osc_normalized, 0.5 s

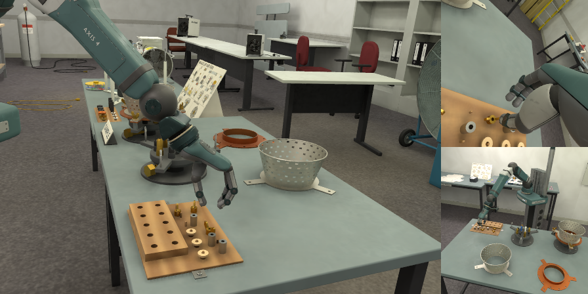R 672 259 77, 5 -7 -100, 88 47 1, 22, tips 15 28 124, 24 66 125, 7 66 125. Base. Camera 1054 -402 459, -46 83 -32, 86 50 5

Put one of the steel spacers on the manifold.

[0.328, -0.284, -0.095, -0.022, 0.002, -0.107, 0.54, 0.000, 0.000, 0.000, 0.000, 0.000, 0.000, 0.000, 0.000, 0.000, 0.000, 0.000, 0.000]
